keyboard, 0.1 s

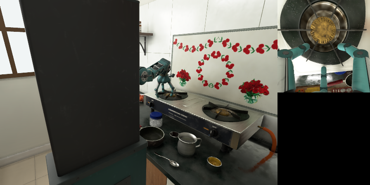R 189 329 1015, 11 99 6, -2 6 -100, 92, tips 0 -53 153, 46 26 153, -50 29 152. Base. Camera 503, 0 30 95, 100 0 0

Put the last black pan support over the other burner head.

> r1 z4
